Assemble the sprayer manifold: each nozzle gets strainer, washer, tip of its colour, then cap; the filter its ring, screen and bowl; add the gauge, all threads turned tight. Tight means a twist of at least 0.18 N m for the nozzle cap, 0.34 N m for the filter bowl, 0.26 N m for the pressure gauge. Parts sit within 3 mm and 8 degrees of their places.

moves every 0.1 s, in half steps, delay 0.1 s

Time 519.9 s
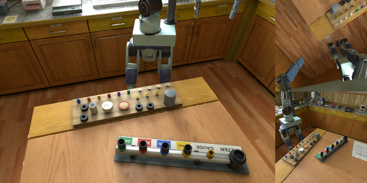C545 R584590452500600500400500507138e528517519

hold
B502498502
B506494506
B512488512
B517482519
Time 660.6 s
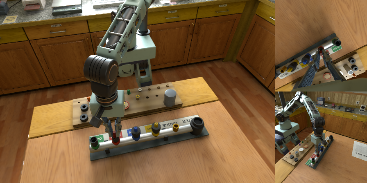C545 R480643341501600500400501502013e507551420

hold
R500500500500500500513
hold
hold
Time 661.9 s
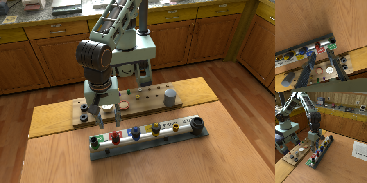C545 R474634347501600500402501479045e504545425

R423494591500464500500
R421498593500466500500
R419506593502462502500
R420516589502454502500
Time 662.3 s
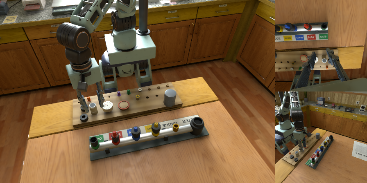C545 R456634367501600499412501453045e497533437

R426536584502446502500
R433556577502442502500e463492512
R454572556502444500500e472504490
R471578535500450500500e476512475
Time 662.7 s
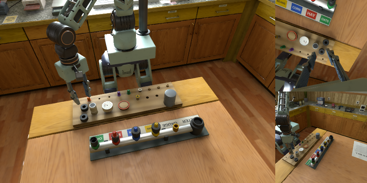C545 R441643384501600500438500422045e487528444

R484564517500462502500
R495542505500476502500
R500518500
R500506500500498500500
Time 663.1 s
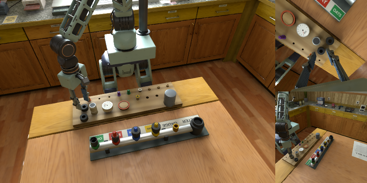C545 R438655388501600500459500409045e483530439

hold
hold
hold
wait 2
R500514500
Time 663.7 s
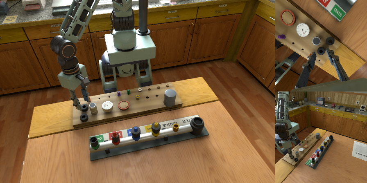C545 R438656387501600500459500409045e483531438

R500526500
R500530500
R500526500
R500516500
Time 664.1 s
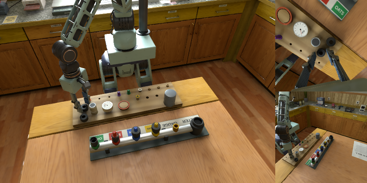C545 R438661387501600500459500409045e482532436

hold
hold
R500500500500500500479
R500500500
hold
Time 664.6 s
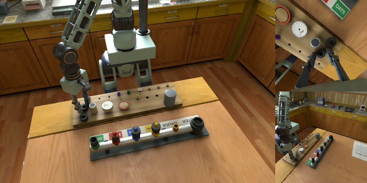C545 R438662387501600500459500409044e482533434

hold
hold
hold
hold
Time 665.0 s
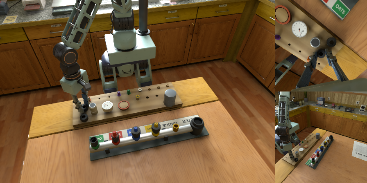C545 R438662387501600500459500409033e482533434

hold
R500480500500494500500
R502456498500486500500
R507428493500470500500
R514408484500454500500
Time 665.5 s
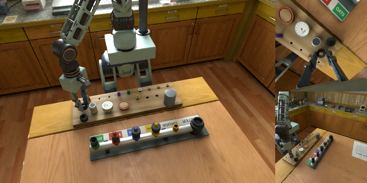C545 R438657387501600500463500407033e482531438

R529400465500440500500
R545410449502434500500e512488523
R560432430502432500500e516502498
R572454416500434500500e515512478
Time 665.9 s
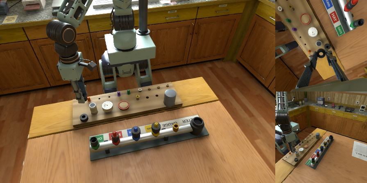C545 R444637380500600500505500400033e483526447

R578476411500444500500e516522461
R579492409500454498500e518530449
R583502406500458498500
R580508411498462500500
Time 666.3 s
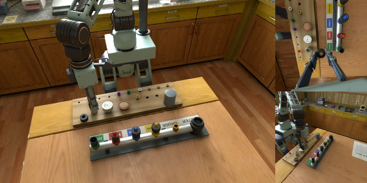C545 R461630362500600500547500412033e487530439

R573510418498458498500
R560514430498454498500
R537516454498458498500
R519514477498466498500
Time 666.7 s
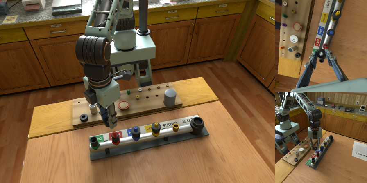C545 R477632344500600501573500432033e490540427

R505506493498482498500
hold
R500502500
hold
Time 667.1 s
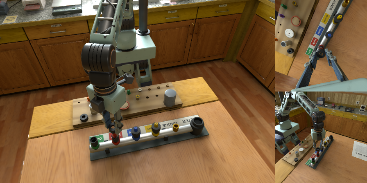C545 R480634341501600500583499444033e490541425

hold
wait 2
R500512500
R500524500
R500532500
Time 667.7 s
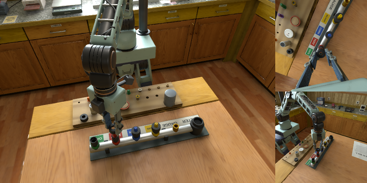C545 R480635341501600500583499444033e490542425

R500534500
R500528500
R500522500e509508493
R500520500
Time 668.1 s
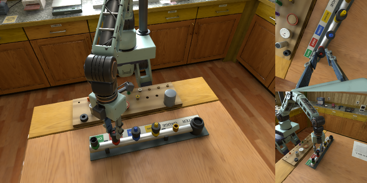C545 R479642341501600500583499444033e490543423

R500518500
R500510500
R500504500
hold
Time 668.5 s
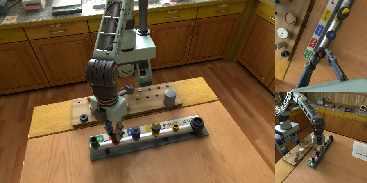C545 R480645341501600500583499444033e491545422

hold
R500502500500530500500
R500502500500564500500
R500502500500588500500
R500502500500604500500
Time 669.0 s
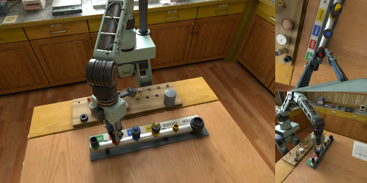C545 R480645341501600500567499426033e492545422

R500502500500610500500e532510497
R500502500500610500500
R500502500500612502500
R500502500500612500500
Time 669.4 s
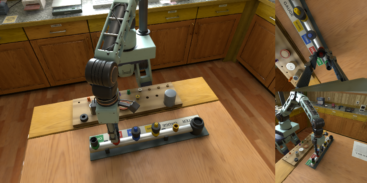C545 R480645341501600500492500400033e498547421

R500502500500612500500e530516495
R500502500502614500500
R500502500502614500500
R500502500500614500500
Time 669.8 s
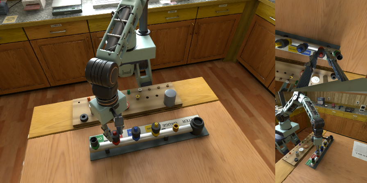C545 R480645341501600500419500441033e504550421

R500502500500612500500e531520493
R500502500502612500500
R500502500502612500500
R500502500500612500500
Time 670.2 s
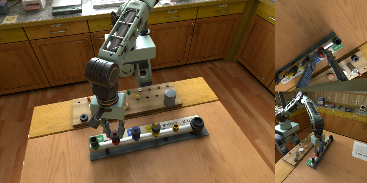C545 R480645341501600500403501523033e510554420

R500502500500612502500e527524494
R500502500500614500500
R500502500500612500500e525526494
R500502500500614502500
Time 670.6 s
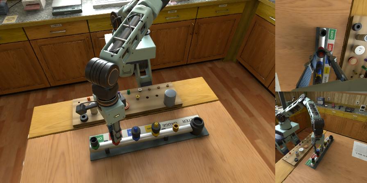C545 R480645341501600500454501589033e515558419

R500502500500612502500
R498502500500614500500
R498502500500610500500e517528493
R500502500500612500500
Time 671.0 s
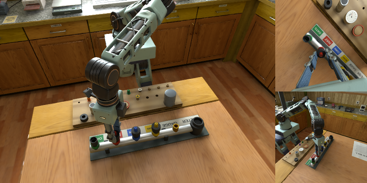C545 R480645341501600500538500592033e520563417

R500502500500612502500
R500502500502612500500e513526492
R498502500500604500500
R500502500500594502500
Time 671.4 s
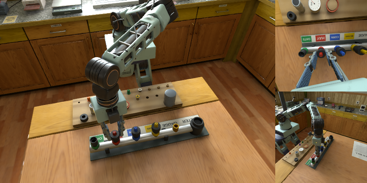C545 R480646341501600500595499531033e523569416

R500502500500572500500e507518495
R500502500500548500510
R500502500500526500500
hold
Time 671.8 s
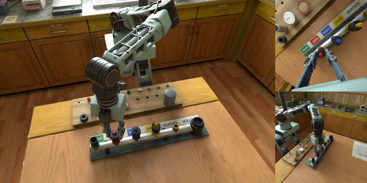C545 R480646341501600500597499476036e525572415

hold
R500498500500494500500
R500500500500468500500
R500500500500440500500
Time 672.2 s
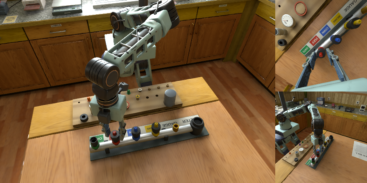C545 R480646341501600500597499474043e525572415

R498500500500414500500e492488501
R500498500500396500500
R500500500500388502500
R500500500500386500500e487478506
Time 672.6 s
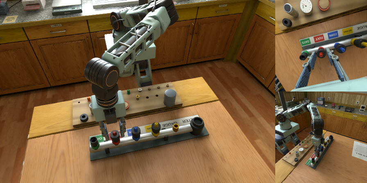C545 R480646341501600500594499534043e523569416

R500500500500388500500
R500500500500388500500
R500498500500388500500e483476505
R500498500500388500500
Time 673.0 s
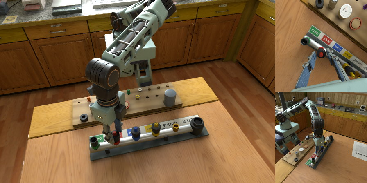C545 R480646341501600500535500594043e520563417

R500500500500386500500e483478505
R500500500500388500500
R500500500502386500500
R500500500500388500500e476480504
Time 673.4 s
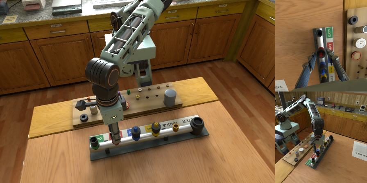C545 R480646341501600500452500588043e516558419

R500498500500388498500
R500498500500390500500
R498498500500386500500e478482503
R500500500500386500500
